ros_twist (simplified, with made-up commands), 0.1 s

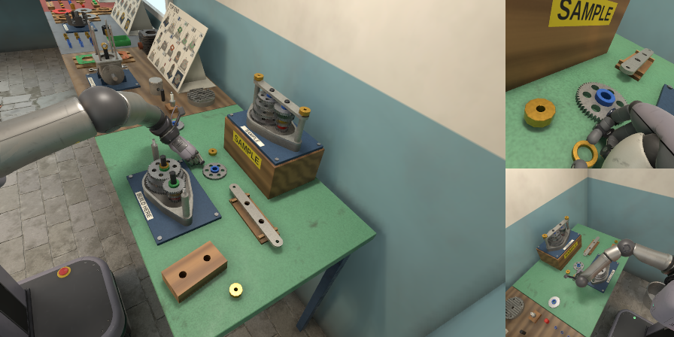R 596 -4 -2, 44 10 -89, 18 -98 -2, 11, tips 15 22 90, 15 55 91, 5 37 57, -9 34 51. Base. Camera 301 -685 636, 46 59 -67, 84 -54 10

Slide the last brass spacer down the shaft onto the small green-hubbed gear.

twist: {linear: {x: 0.001, y: 0.000, z: 0.030}, angular: {x: 0.00, y: 0.00, z: 0.00}}
gripper: {position: 0.000}
thumb: {thumb_x: 0.000, thumb_y: 0.000, thumb_z: 0.000}
index: {index_x: 0.000, index_y: 0.000, index_z: 0.000}
middle: {middle_x: 0.000, middle_y: 0.001, middle_z: -0.018}
ring: {ring_x: 0.000, ring_y: 0.000, ring_z: -0.010}
cmd_vel: {linear: {x: 0.000, y: 0.000}, angular: {z: 0.00}}
